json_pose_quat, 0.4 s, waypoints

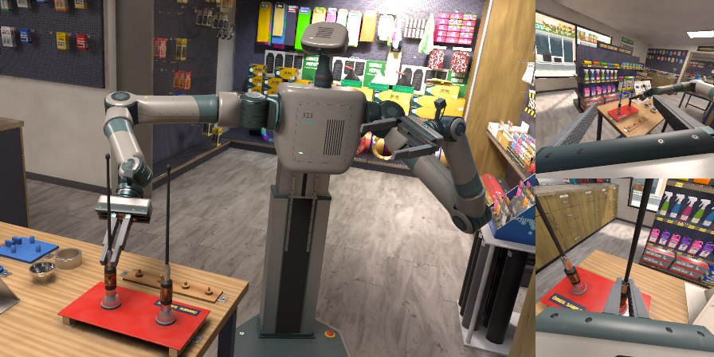R 644 -597 156, 81 -10 -57, -12 -99 0, 14. L 479 75 443, 37 -92 -12, -87 -39 30, 128. Base. Camera 1640 -367 695, -95 12 -30, 10 99 8
{"right": {"position": [0.644, -0.597, 0.156], "rotation": [0.029, 0.886, -0.053, 0.460], "gripper": 0.014}, "left": {"position": [0.479, 0.075, 0.443], "rotation": [0.452, 0.676, -0.321, 0.486], "gripper": 0.128}, "base": [0.000, 0.000, 0.000]}

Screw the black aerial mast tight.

{"right": {"position": [0.645, -0.597, 0.156], "rotation": [0.028, 0.886, -0.053, 0.460], "gripper": 0.034}, "left": {"rotation": [0.452, 0.676, -0.320, 0.486]}}
